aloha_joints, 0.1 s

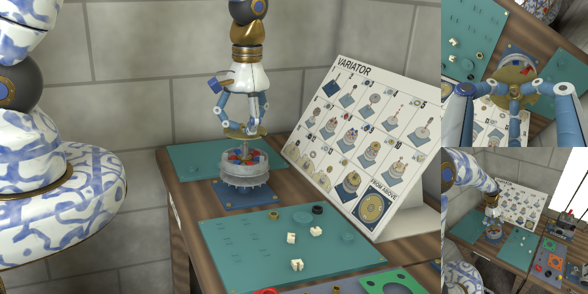R joints 1 23 9 110 -5 47 -78, 485 50 956, 0 0 -100, 2 100 0, 21, tips 0 -19 132, 17 9 132, -16 9 132. Torso joints 545. Base. Camera 205 -702 1265, 26 88 -40, 96 -29 0
[0.014, 0.410, 0.160, 1.912, -0.088, 0.829, -1.356, 0.15, 0.000, -0.019, 0.132, 0.017, 0.009, 0.132, -0.016, 0.009, 0.132, 0.545, 0.000, 0.000, 0.000]

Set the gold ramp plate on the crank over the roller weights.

[-0.010, 0.434, 0.151, 1.908, -0.092, 0.810, -1.299, 0.05, 0.000, -0.008, 0.125, 0.000, 0.000, 0.120, 0.000, 0.000, 0.120, 0.545, 0.000, 0.000, 0.000]
